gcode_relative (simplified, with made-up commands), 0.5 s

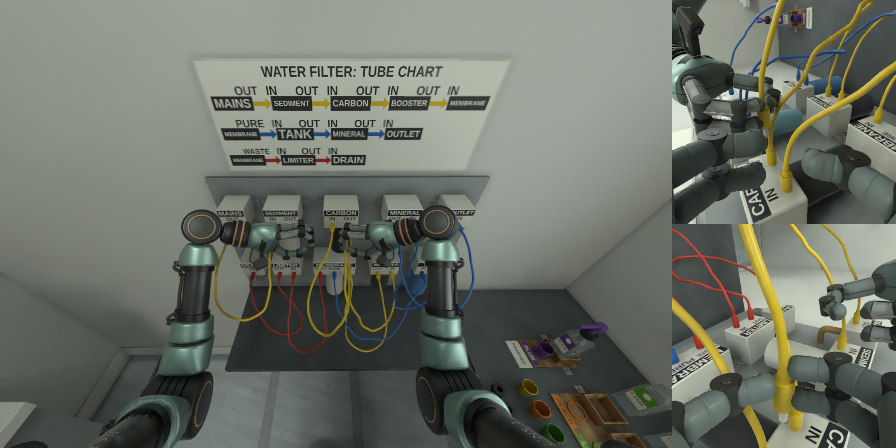R 536 -18 437, 21 82 -52, -2 54 84, 6, tips 0 -13 130, 12 10 130, -12 11 131. L 523 64 455, 19 -89 -42, 8 44 -89, 22, tips 0 20 130, 12 -19 131, -12 -19 130. Base. Head 0 41. Camera 139 1 861, 75 0 -66, 0 -100 0

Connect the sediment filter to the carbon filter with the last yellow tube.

T1 G91 G1 X0.7 Y-3.1 Z-0.3 A0.2 B0.0 C0.0 S0.2
T2 G91 G1 X0.6 Y-3.1 Z-0.1 A0.1 B0.0 C0.0 S21.6
M100 (base) -21.8 40.4 0.0
